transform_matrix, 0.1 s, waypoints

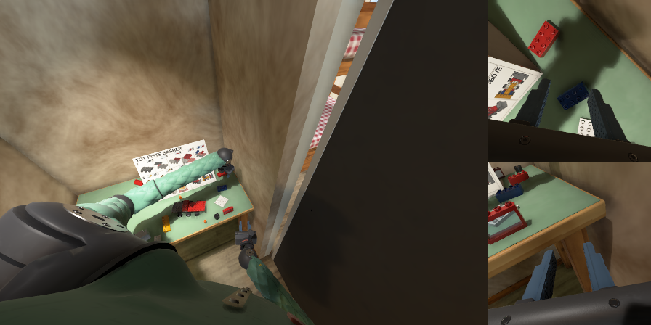R 504 210 -7, 82 47 -33, 48 -88 -5, 35. L 697 436 130, 21 19 -96, -17 -96 -23, 48. Base. Head 25 45. Camera 132 40 912, 64 30 -71, 42 -91 0
right matrix: 0.313 0.476 0.822 0.504 0.114 -0.878 0.465 0.210 0.943 -0.052 -0.329 -0.007; gripper: 0.035
left matrix: 0.964 -0.165 0.208 0.697 -0.206 -0.960 0.191 0.436 0.168 -0.227 -0.959 0.130; gripper: 0.048
base: 0.000 0.000 0.000
head: 0.437 0.786

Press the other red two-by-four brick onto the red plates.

right matrix: 0.318 0.477 0.819 0.505 0.115 -0.877 0.465 0.211 0.941 -0.054 -0.334 -0.008
left matrix: 0.883 -0.450 0.137 0.722 -0.466 -0.876 0.123 0.453 0.064 -0.172 -0.983 0.122
head: 0.434 0.785
